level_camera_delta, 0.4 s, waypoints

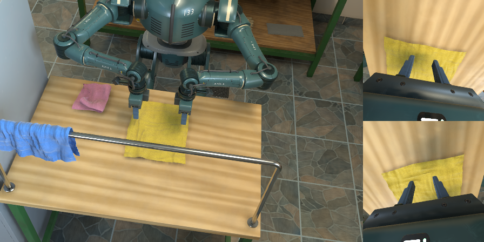R -84 1317 1059, -1 100 -6, 11 6 99, 47. L 104 1319 1043, -1 100 -5, -12 -5 -99, 46. Base. Camera 2210, 6 79 61, 100 -7 0

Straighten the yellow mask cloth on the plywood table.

R484535376506500499500 L488535375506500499500 B500500500
